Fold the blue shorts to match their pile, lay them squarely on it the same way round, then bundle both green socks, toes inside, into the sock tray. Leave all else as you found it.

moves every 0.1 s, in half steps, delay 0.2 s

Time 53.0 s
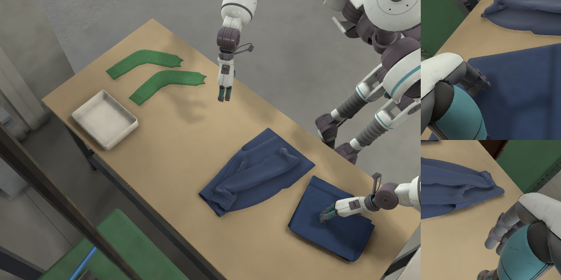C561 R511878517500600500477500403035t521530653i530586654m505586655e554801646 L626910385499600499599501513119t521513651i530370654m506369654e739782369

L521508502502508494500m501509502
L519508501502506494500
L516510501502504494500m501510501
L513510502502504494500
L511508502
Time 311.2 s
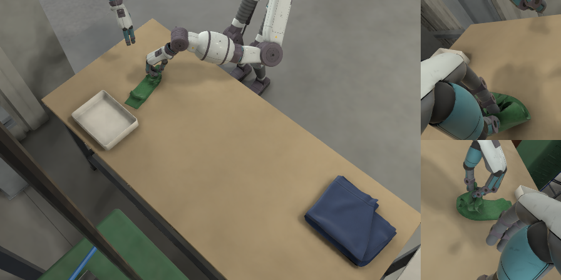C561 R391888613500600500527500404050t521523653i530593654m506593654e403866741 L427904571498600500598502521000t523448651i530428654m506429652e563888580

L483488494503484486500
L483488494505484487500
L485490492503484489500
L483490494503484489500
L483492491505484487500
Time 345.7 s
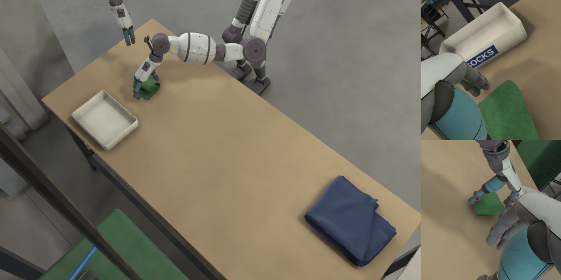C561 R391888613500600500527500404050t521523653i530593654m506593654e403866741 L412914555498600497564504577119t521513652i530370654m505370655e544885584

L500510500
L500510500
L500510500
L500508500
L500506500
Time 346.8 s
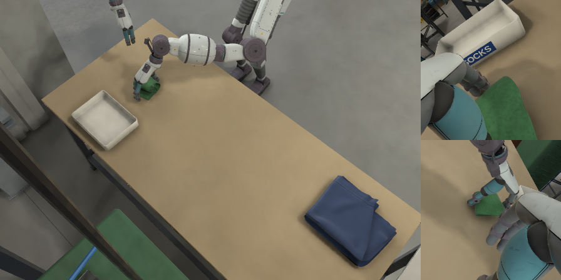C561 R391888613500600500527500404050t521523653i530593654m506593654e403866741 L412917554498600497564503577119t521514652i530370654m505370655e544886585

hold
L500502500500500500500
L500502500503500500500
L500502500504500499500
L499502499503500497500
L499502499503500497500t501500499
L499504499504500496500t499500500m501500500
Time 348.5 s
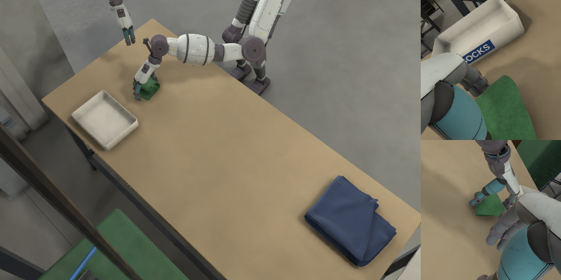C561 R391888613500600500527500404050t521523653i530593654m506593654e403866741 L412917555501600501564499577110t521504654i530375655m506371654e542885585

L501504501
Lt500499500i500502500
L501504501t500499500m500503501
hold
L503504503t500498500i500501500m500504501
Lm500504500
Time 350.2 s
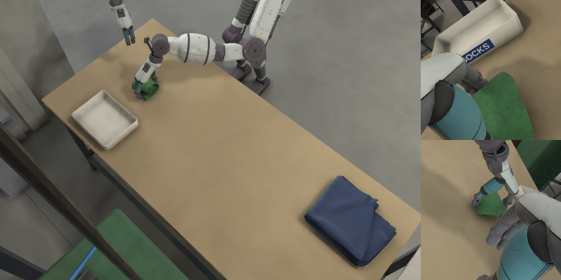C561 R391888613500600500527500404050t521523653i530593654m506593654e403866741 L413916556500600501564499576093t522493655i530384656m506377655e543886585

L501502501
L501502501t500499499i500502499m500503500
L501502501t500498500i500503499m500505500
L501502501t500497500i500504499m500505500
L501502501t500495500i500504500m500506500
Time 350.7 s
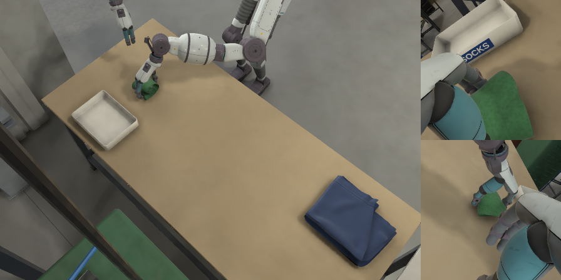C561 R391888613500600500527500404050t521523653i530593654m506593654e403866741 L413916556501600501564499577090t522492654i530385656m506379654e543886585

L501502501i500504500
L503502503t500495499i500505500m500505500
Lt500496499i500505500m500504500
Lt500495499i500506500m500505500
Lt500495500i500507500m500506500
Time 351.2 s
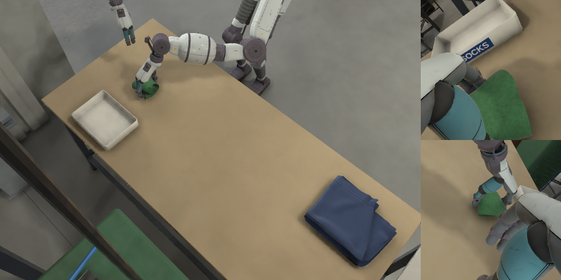C561 R391888613500600500527500404050t521523653i530593654m506593654e403866741 L414916557501600501564499577078t522486654i530390655m506386654e544886585

Lt500495500i500508500m500506500
Lt500495500i500507500m500505500
Lt500495499i500507499m500505500
Lt500495499i500507499m500505500
Lt500494500i500507500m500505500
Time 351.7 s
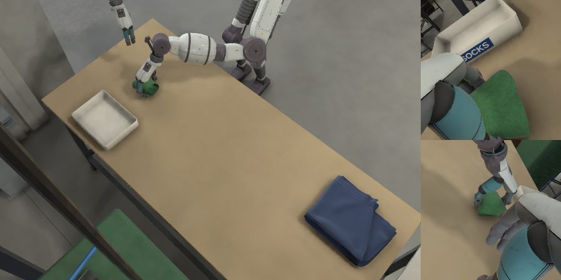C561 R391888613500600500527500404050t521523653i530593654m506593654e403866741 L414916557501600501564499577063t522479653i530397655m506394654e544886585

Lt500495500i500506500m500505500
Lt500495500i500506500m500505500
Lt500495500i500506500m500505500
Lt500495500i500506500m500504500
Lt500495499i500506499m500504499
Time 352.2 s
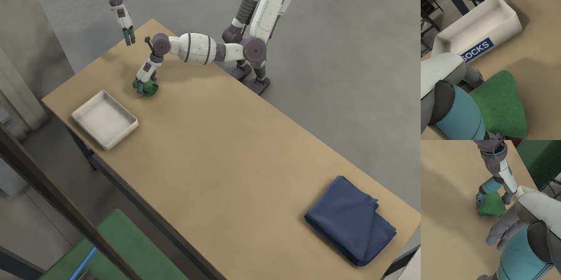C561 R391888613500600500527500404050t521523653i530593654m506593654e403866741 L414916557501600501564499577048t522472653i530405654m506401654e544886585

Lt500494499i500506499m500504500
Lm500504500
Li500504500m500503500
L500502500m500502500
Lt500499500i500502500
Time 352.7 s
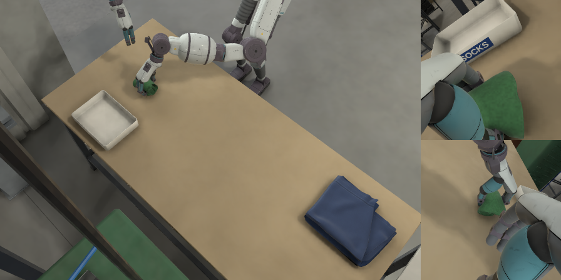C561 R391888613500600500527500404050t521523653i530593654m506593654e403866741 L414917557501600501564499577036t522466652i530411654m506408654e544886585

Lt500501500i500501500
hold
Lt500501500
Lt500501500i500500501
hold
Lt500501500i500499500
L500502500t500498500i500501499m500501500
Lt500493499i500504499m500502500
Lt501488498i500507499m500504499
Li500507499
hold
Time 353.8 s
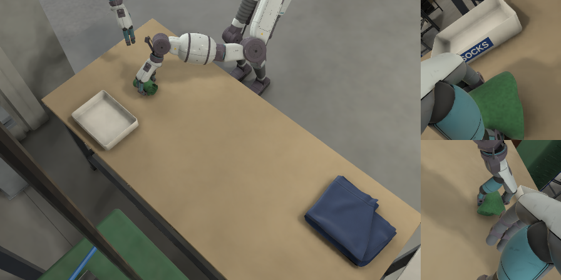C561 R391888613500600500527500404050t521523653i530593654m506593654e403866741 L414916557501600501564499577034t522466652i530413654m506410654e544886585

Lt500499500i500502500m500501500
Lt499502501i500500501
L500498500t499503501m500500501
hold
Lt500501501m500501501
L499500499t500501501
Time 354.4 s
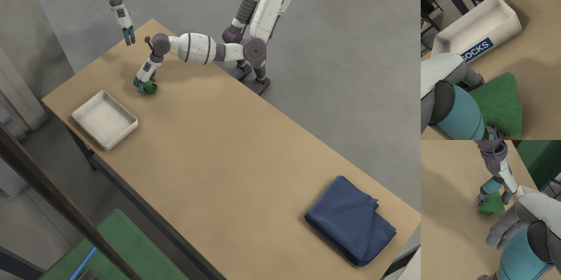C561 R391888613500600500527500404050t521523653i530593654m506593654e403866741 L414916557501600501564498576029t522463652i529416655m506412654e544886585

hold
hold
Lm500501500
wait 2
L500496500
L500492500
L500488500
L500484500
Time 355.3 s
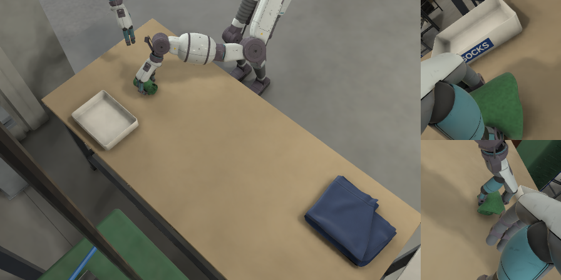C561 R391888613500600500527500404050t521523653i530593654m506593654e403866741 L414916557501600501564498576030t522465653i529416655m506414655e543886585

L500480500
L499474499
L497472497
L497468497
L497468497
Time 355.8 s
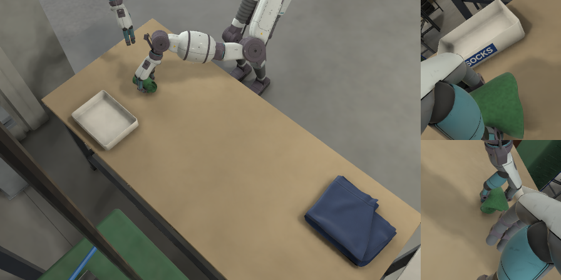C561 R391888613500600500527500404050t521523653i530593654m506593654e403866741 L414911557501600501564499577030t522465653i529416655m506414655e543885584

L494466497
L495466494
L493466493
L493468490
L492468491
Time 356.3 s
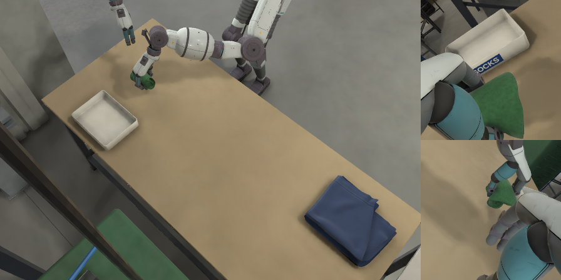C561 R391888613500600500527500404050t521523653i530593654m506593654e403866741 L413902555501600501564499576030t522465653i530416655m506414655e540881583

L492470491e489480488
L492474491
L495480491
L495482491
L496488493
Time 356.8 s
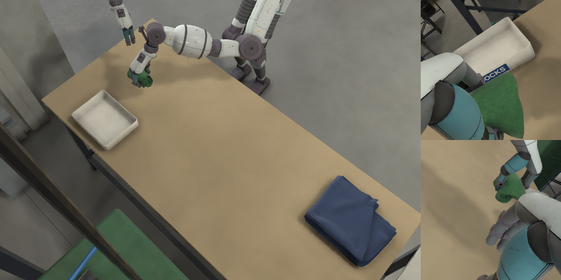C561 R391888613500600500527500404050t521523653i530593654m506593654e403866741 L411895553501600501564498576030t522465653i530416655m506414655e537877581

L497492494
L499496499
hold
hold
hold
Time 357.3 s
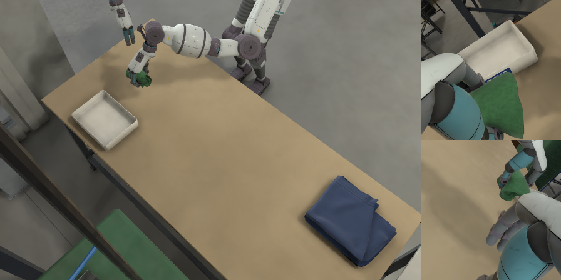C561 R391888613500600500527500404050t521523653i530593654m506593654e403866741 L410893552501600501564498576030t522465653i530416655m506414655e536875580

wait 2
B501500500
B502500500
B504500500
B506500500
B508500500
B508500500
B509500500
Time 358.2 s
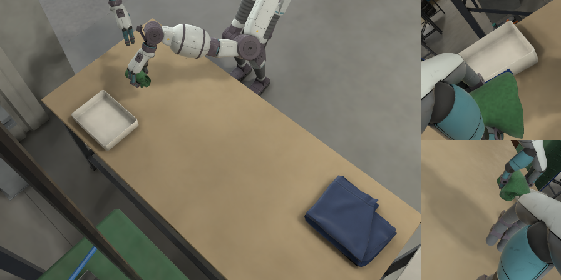C561 R390888612500600500527500404050t521523653i530593654m506593654e402866740 L409892551501600501564499576030t522465653i530416655m506414655e535875579

B510500500
B511500500
B511500500
B511500500
B511500500
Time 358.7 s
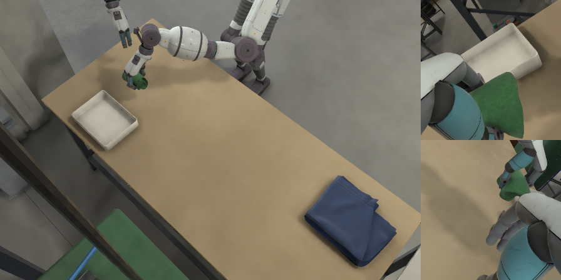C561 R386888608500600500527500404050t521523653i530593654m506593654e399866737 L406892547501600501564499576030t522465653i530416655m506414655e531875576

B510500500
B509500500
B508500500
B508500500
B507500500
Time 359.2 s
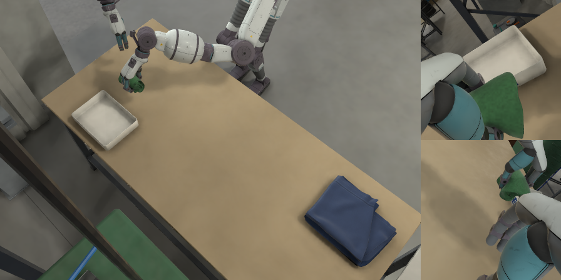C561 R383888604500600500527500404050t521523653i530593654m506593654e395866733 L402893543501600501564498576030t522465653i530416655m506414655e528875572

B505500500
B503500500
hold
hold
B502500500
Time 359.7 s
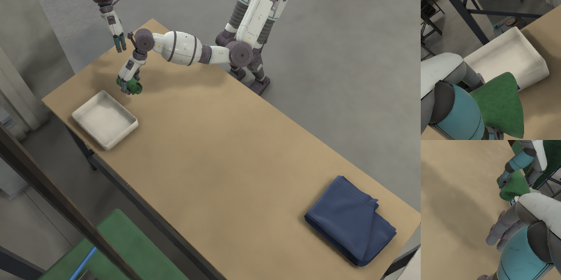C561 R380888602500600500527500404050t521523653i530593654m506593654e393866730 L400893541501600501564498576030t522465653i530416655m506414655e526875569

B504500501
B506500501
B507500500
B508500500
B509500500
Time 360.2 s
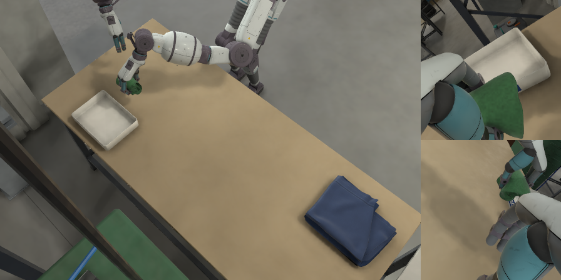C561 R380888601500600500528500404050t521523653i530593654m506593654e392866729 L399892540501600501564499577030t522465653i530416655m506414655e525875568

B509500500
B510500500
B511500500
B511500500
B511500500
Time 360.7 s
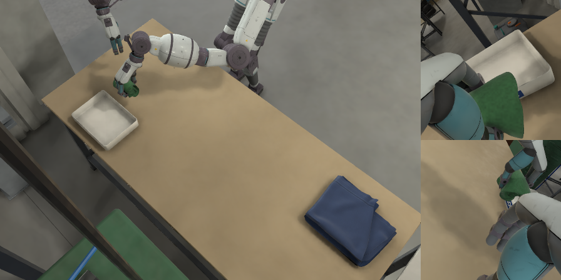C561 R377888597500600500528500404050t521523653i530593654m506593654e389866726 L396893537501600501564498577030t522465653i530416655m506414655e522875565

B510500500
B510500500
B508500500
B507500500
B506500500
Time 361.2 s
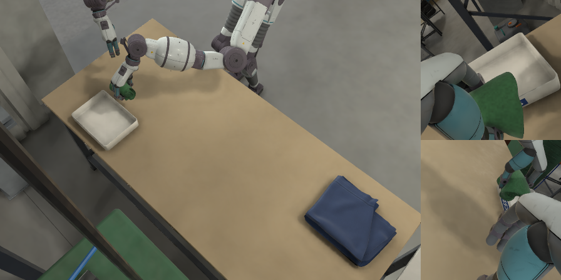C561 R373888593500600500528500404050t521523653i530593654m506593654e385866722 L392893533501600501564498577030t522465653i530416655m506414655e518875561

B505500500
hold
hold
B502500500
B504500500
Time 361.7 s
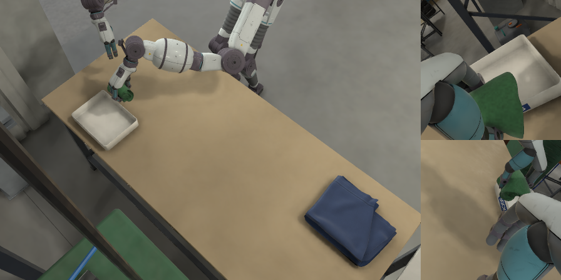C561 R371888591500600500528500404050t521523653i530593654m506593654e384866720 L390893531501600501564498577030t522465653i530416655m506414655e516875559

B507500500
B509500500
B510500500
B509500500
B508500500
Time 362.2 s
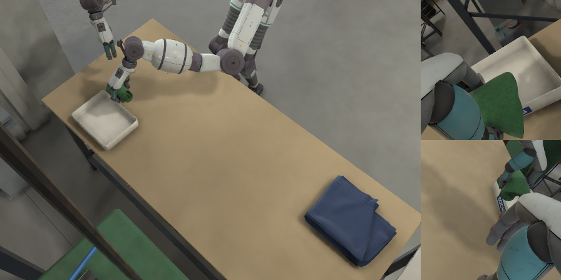C561 R369888590500600500528500404050t521523653i530593654m506593654e382866718 L389892529501600501564499577030t522465653i530416655m506414655e515875557

B506500500
B504500500
hold
hold
hold
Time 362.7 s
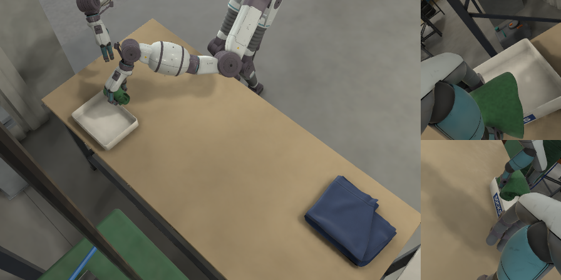C561 R367888587500600500528500404050t521523653i530593654m506593654e379866715 L386893526501600501564498577030t522465653i530416655m506414655e512875555

L497498497
L492500491
L485500487
L482500484500502500500
L478500480
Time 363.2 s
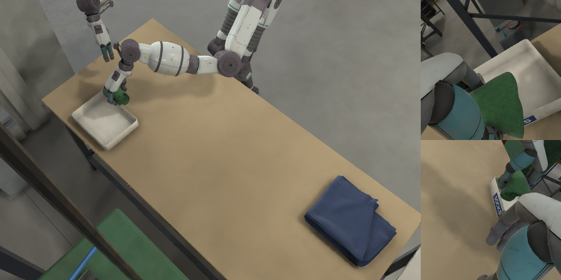C561 R367888587500600500528500404050t521523653i530593654m506593654e379866715 L386892526501600501564498577030t522465653i530416655m506414655e511875555

L475500477499502501500
L471500475499502501500
L468500472499504501500
L470500471500504500500
L471502472
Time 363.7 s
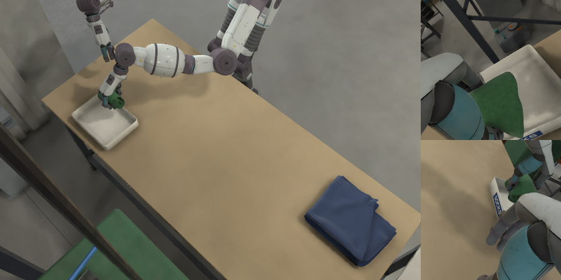C561 R367888587500600500528500404050t521523653i530593654m506593654e379866715 L380893520501600501566499576030t522465653i530416655m506414655e506871555

L474502475499502501500
L475504477499502501500
L478514477
L477522478
L482536481
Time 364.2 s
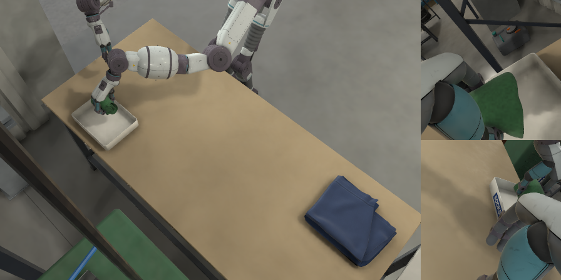C561 R367888587500600500528500404050t521523653i530593654m506593654e379866715 L372893513501600501567498574030t522465653i530416655m506414655e499866556

L486542485
L492544491
L497542497
L500538500e507510502
L500534500
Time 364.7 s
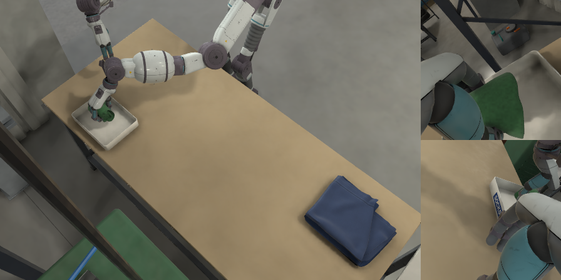C561 R367888587500600500528500404050t521523653i530593654m506593654e379866715 L368902509501600501568498574030t522465653i530416655m506414655e495864558

L501526499
L500524500
L500518500
L500514500
hold
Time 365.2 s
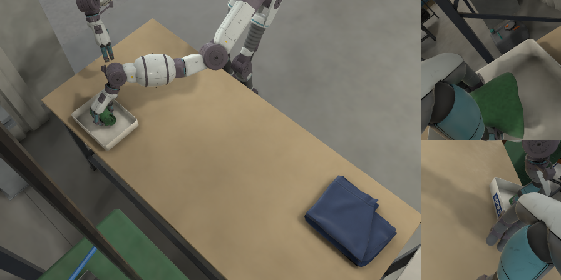C561 R367888587500600500528500404050t521523653i530593654m506593654e379866715 L368910509501600501567499574030t522465653i530416655m506414655e496867559

L500502500
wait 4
L500502500
L500506500
L500510500500502500500
L500510500
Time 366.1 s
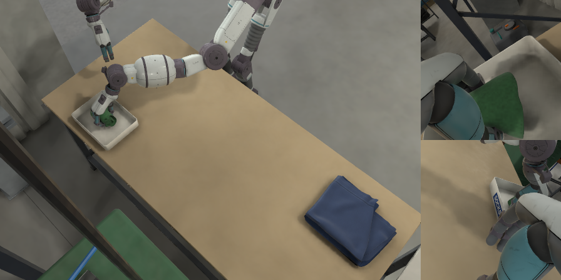C561 R367888587500600500528500404050t521523653i530593654m506593654e379866715 L368912509501600501567499574030t522465653i530416655m506414655e496867560

L500510500
L500510500
L499510499
hold
L500502500
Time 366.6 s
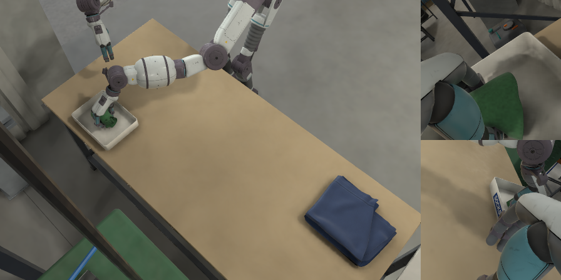C561 R367888587500600500528500404050t521523653i530593654m506593654e379866715 L368914509501600501568499573030t522465653i530416655m506414655e496868560

hold
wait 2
Lt499500500
Lt500503500i500498500m500499500
Lt500507500i500495500m500497500
Lt500508500i500495500m500496500
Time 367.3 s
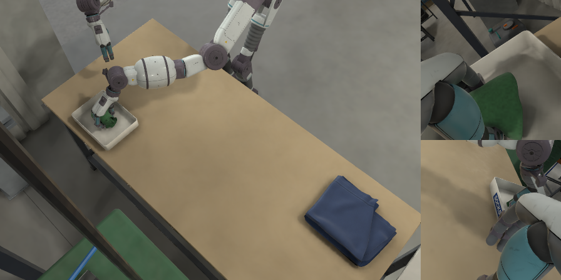C561 R367888587500600500528500404050t521523653i530593654m506593654e379866715 L368915509501600501568499573030t522465653i529416655m506414655e496868561

Lt500507500i500496500
Lt500503500m500499500
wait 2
Lt500502500i500498500m500498500
Lt500503500
Lm500498500
hold
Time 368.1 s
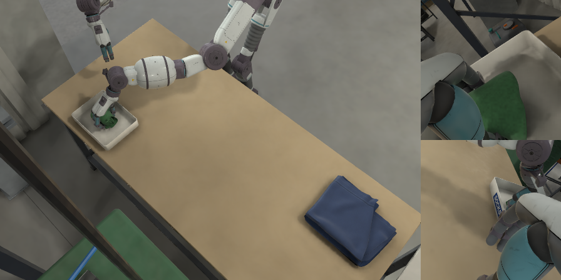C561 R367888587500600500528500404050t521523653i530593654m506593654e379866715 L368915509501600501568499573045t521474653i530409655m506409655e496868560

L499500499t500502500i500498500m500498500
Lt500503500i500497500m500497500
hold
hold
hold
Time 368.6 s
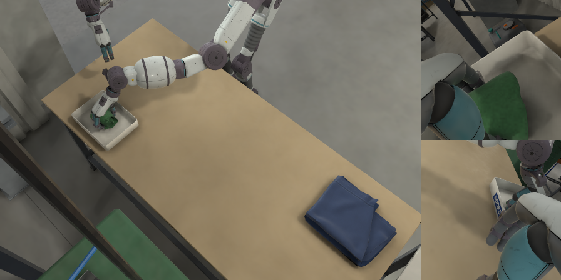C561 R367888587500600500528500404050t521523653i530593654m506593654e379866715 L368915508501600501568499573053t521479653i530406655m506405655e496868561

hold
Lt501502500i500498500m500498500
Lt501503500i500497500m500497500
hold
hold
Lt500502500i500498500m500499500
Lt500503500i500497500m500497500
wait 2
Lt500502500i500498500m500498500
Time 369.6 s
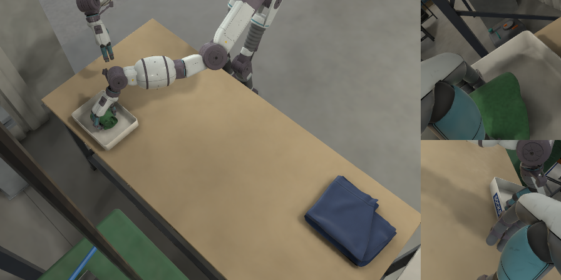C561 R367888587500600500528500404050t521523653i530593654m506593654e379866715 L368915509501600501568499573062t522483653i530401655m506401655e496868561

L499500499t500503500i500497500m500497500
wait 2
Lt500502500i500498500m500498500
Lt500503500i500497500m500497500
Lt500503500
hold
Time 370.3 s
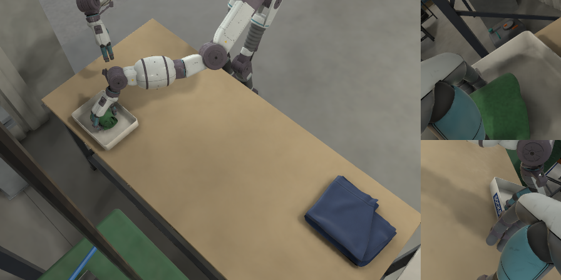C561 R367888587500600500528500404050t521523653i530593654m506593654e379866715 L367915508501600501568499573072t521488653i530396655m506396655e495868561

Lt500502500i500498500m500498500
Lt500503500i500497500m500497500
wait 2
Lt500503500i500498500m500498500
L499498499t500504500i500497500m500497500
Lt500503500i500497500
hold
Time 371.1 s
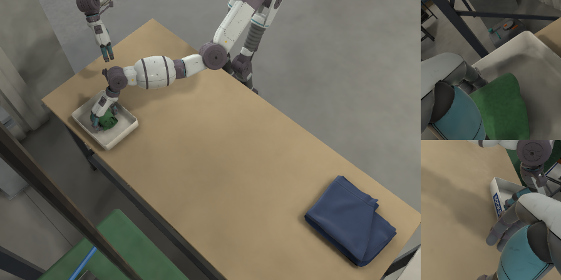C561 R367888587500600500528500404050t521523653i530593654m506593654e379866715 L367915508501600501568499573082t521493653i530391655m506391655e495868561

Lt500503500i500497500m500497500
Li500497500m500497500
hold
hold
Lt500503500i500497500m500497500
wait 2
Lt500501500
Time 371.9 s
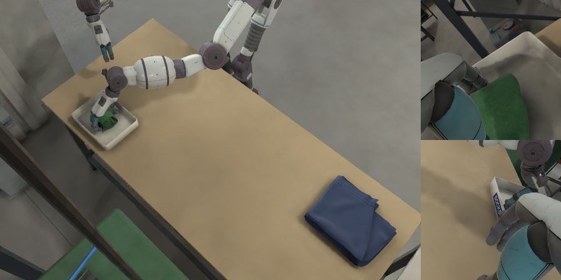C561 R367888587500600500528500404050t521523653i530593654m506593654e379866715 L367915508501600501568499573094t521499653i530385655m506385655e495868561

Lt500503500i500497500m500496500
hold
hold
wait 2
L499500499500498503500
hold
